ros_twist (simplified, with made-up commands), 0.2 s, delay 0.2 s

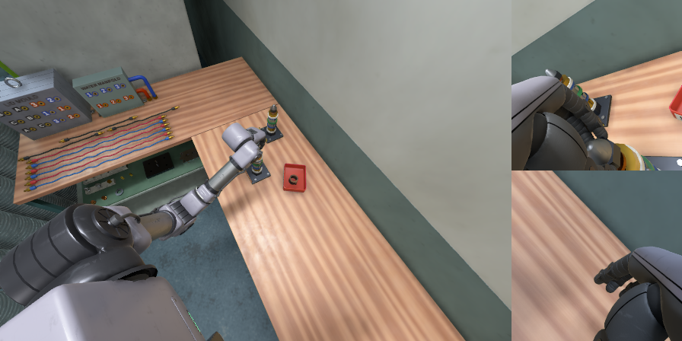R 290 -414 102, 0 0 -100, 100 0 0, 96, tips 15 -12 123, 26 105 124, 5 106 125, -16 106 122, -40 102 103. L 515 379 211, 3 1 -100, -96 -27 -3, 25, tips 15 -24 124, 22 -65 126, 5 -64 125, -12 -42 56, -28 -39 51. Base. Head 48 62. Camera 203 47 879, 31 34 -89, 74 -67 0

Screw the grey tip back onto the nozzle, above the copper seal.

right_twist: {linear: {x: 0.000, y: 0.000, z: 0.000}, angular: {x: 0.00, y: 0.00, z: 0.00}}
right_gripper: {position: 0.096}
right_thumb: {thumb_x: 0.000, thumb_y: 0.000, thumb_z: 0.000}
right_index: {index_x: 0.000, index_y: 0.000, index_z: 0.000}
right_middle: {middle_x: 0.000, middle_y: 0.000, middle_z: 0.000}
right_ring: {ring_x: 0.000, ring_y: 0.000, ring_z: 0.000}
right_little: {little_x: 0.000, little_y: 0.000, little_z: 0.000}
left_twist: {linear: {x: -0.003, y: -0.001, z: -0.004}, angular: {x: 0.00, y: 0.00, z: 0.00}}
left_gripper: {position: 0.011}
left_thumb: {thumb_x: 0.000, thumb_y: 0.000, thumb_z: 0.000}
left_index: {index_x: 0.000, index_y: 0.000, index_z: 0.000}
left_middle: {middle_x: 0.000, middle_y: 0.000, middle_z: 0.000}
left_ring: {ring_x: 0.000, ring_y: 0.000, ring_z: 0.000}
left_little: {little_x: 0.000, little_y: 0.000, little_z: 0.000}
cmd_vel: {linear: {x: 0.000, y: 0.000}, angular: {z: 0.00}}
head: {pan: 0.00, tilt: 0.00}
